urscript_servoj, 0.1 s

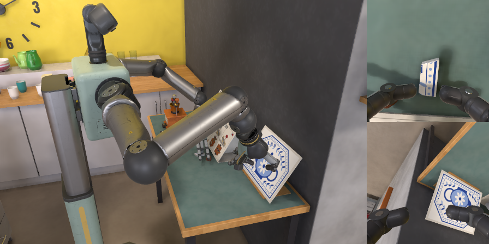R joints 115 98 -98 117 -78 3 -9, 466 -482 342, 45 14 -88, -47 88 -10, 41, tips 0 -30 130, 23 100 132, 0 28 131, -23 102 129. L joints 80 24 -114 79 -60 -2 44, 547 151 29, -1 -2 -100, 20 98 -3, 25, tips 0 22 129, 23 -102 129, 0 -21 130, -23 -103 129. Torso joints 831. Base. Camera -64 -1133 903, 33 83 -44, 92 -38 -3
servoj([2.0032, 1.7031, -1.7063, 2.0425, -1.3655, 0.0569, -0.1531]) # right
rq_move(172) # right
set_thumb([0.000, -0.030, 0.130]) # right
set_index([0.023, 0.100, 0.132]) # right
set_middle([0.000, 0.028, 0.131]) # right
set_ring([-0.023, 0.102, 0.129]) # right
servoj([1.4005, 0.4205, -1.9853, 1.3741, -1.0510, -0.0403, 0.7673]) # left
rq_move(204) # left
set_thumb([0.000, 0.022, 0.129]) # left
set_index([0.023, -0.102, 0.129]) # left
set_middle([0.000, -0.021, 0.130]) # left
set_ring([-0.023, -0.103, 0.129]) # left
set_torso([0.831])
set_base([0.000, 0.000, 0.0000])

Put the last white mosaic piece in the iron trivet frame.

servoj([2.0031, 1.7027, -1.7062, 2.0431, -1.3657, 0.0569, -0.1522]) # right
rq_move(173) # right
set_index([0.023, 0.103, 0.128]) # right
set_ring([-0.023, 0.103, 0.129]) # right
servoj([1.3814, 0.4121, -1.9920, 1.3557, -1.0354, -0.0460, 0.7509]) # left
set_index([0.023, -0.103, 0.130]) # left
set_middle([0.000, -0.021, 0.131]) # left
set_ring([-0.023, -0.102, 0.129]) # left
set_base([0.000, 0.000, 0.0001])
